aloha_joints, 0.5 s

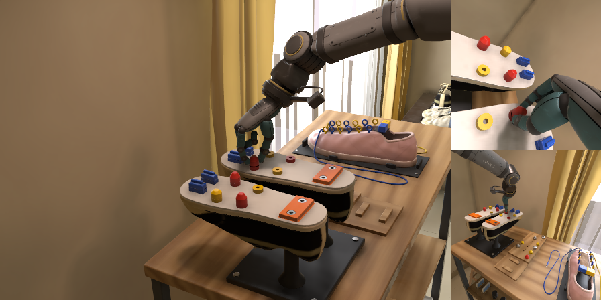R joints -13 33 -19 82 50 50 -74, 590 80 180, 0 0 -100, 70 71 0, 5, tips 13 28 104, 13 53 105, 5 37 53. Torso joints 583. Base. Camera 142 851 612, 50 -76 -42, -85 -53 -6
[-0.229, 0.572, -0.336, 1.427, 0.877, 0.873, -1.293, 0.06, 0.013, 0.028, 0.104, 0.013, 0.053, 0.105, 0.005, 0.037, 0.053, 0.583, 0.000, 0.000, 0.000]

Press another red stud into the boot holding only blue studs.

[-0.224, 0.577, -0.330, 1.437, 0.886, 0.862, -1.309, 0.00, 0.018, 0.063, 0.085, 0.021, 0.018, 0.085, 0.005, 0.037, 0.053, 0.583, 0.000, 0.000, 0.001]
